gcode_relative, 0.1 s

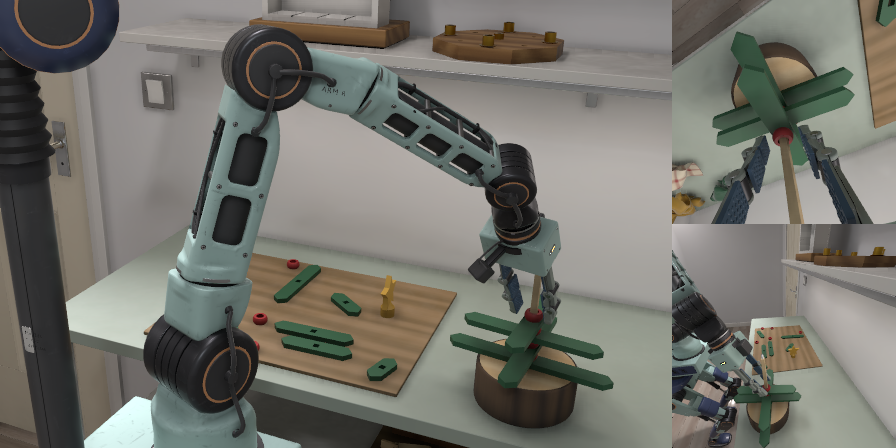R 440 -338 181, 47 -12 -87, 25 97 0, 44. Base. Camera -661 -467 746, 85 36 -38, 39 -92 2

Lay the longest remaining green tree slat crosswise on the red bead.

G91 G1 X-9.3 Y11.3 Z5.4 A0.1 B0.4 C0.5 S43.8
